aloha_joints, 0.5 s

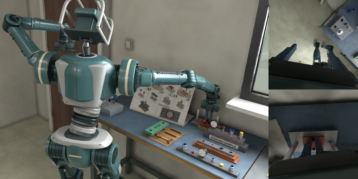R joints 84 64 -125 37 -57 65 165, 416 -670 850, 0 0 -100, -33 -94 0, 14. L joints -16 133 31 116 131 -80 40, 365 268 1161, 0 0 -100, 0 -100 0, 110. Torso joints 426. Base. Camera -1137 -439 1597, 92 16 -36, 18 -98 5
[-0.281, 2.321, 0.545, 2.017, 2.285, -1.402, 0.699, 1.00, 1.473, 1.120, -2.190, 0.639, -0.991, 1.142, 2.877, 0.13, 0.426, 0.000, 0.000, 0.000]

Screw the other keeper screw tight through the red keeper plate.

[-0.281, 2.321, 0.545, 2.017, 2.285, -1.402, 0.699, 1.00, 1.459, 1.140, -2.104, 0.658, -1.072, 1.165, 2.037, 0.13, 0.426, 0.000, 0.000, 0.000]
